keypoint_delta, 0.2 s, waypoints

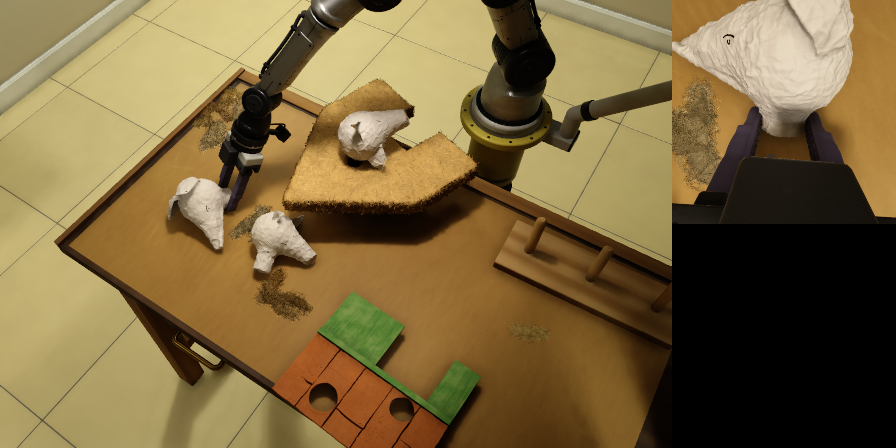R -250 963 723, -40 89 -23, -51 -1 86, 38. Camera 983, -3 83 56, 100 3 0

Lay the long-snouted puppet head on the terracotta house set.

R499495498481499533520499468
